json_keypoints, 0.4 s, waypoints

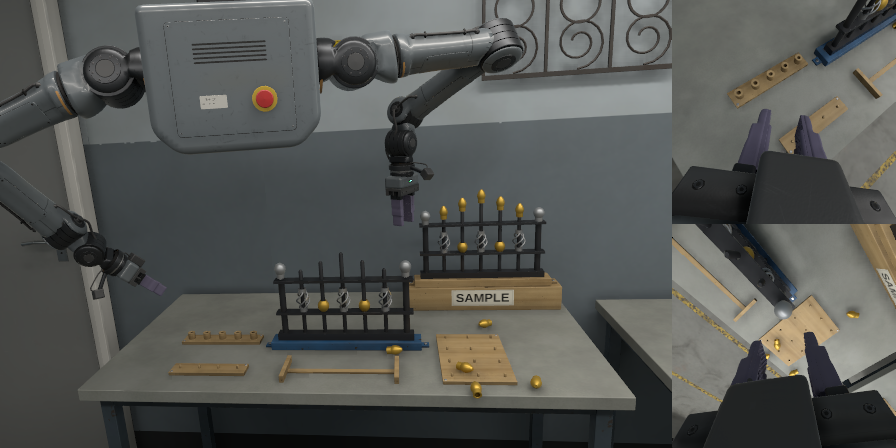R 234 -399 1140, 0 0 -100, 70 -71 0, 44. L 278 286 998, 37 -61 -70, -86 -52 0, 29. Base. Camera -1088 -66 1468, 97 -11 -24, -12 -99 -6
{"right": {"points": [234.1, -398.1, 1260.3, 212.2, -375.9, 1140.1, 256.8, -421.2, 1140.4]}, "left": {"points": [233.5, 359.8, 1082.0, 256.5, 273.6, 998.1, 298.7, 299.0, 998.0]}, "base": [0.0, 0.0, 0.000]}

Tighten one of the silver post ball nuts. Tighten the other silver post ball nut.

{"right": {"points": [233.7, -399.1, 1240.3, 201.8, -387.8, 1120.3, 265.6, -410.0, 1120.2]}, "left": {"points": [251.6, 268.0, 1106.7, 259.9, 187.8, 1011.5, 315.8, 226.7, 1008.0]}, "base": [-0.1, 0.0, 0.000]}
